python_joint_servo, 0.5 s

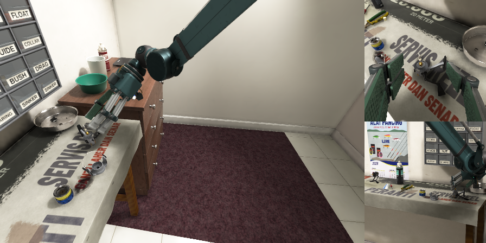R joints 17 59 135 51 83 -77, 1087 -74 93, 33 71 -62, 86 -50 -10, 92. Torso joints 170. Camera 608 302 495, 28 -76 -59, -92 -38 6
arm.servo_j([0.293, 1.038, 2.356, 0.892, 1.454, -1.342])
arm.gripper.move(0.092)
torso.move(0.170)

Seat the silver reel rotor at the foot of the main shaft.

arm.servo_j([0.216, 0.919, 2.391, 0.645, 1.317, -0.985])
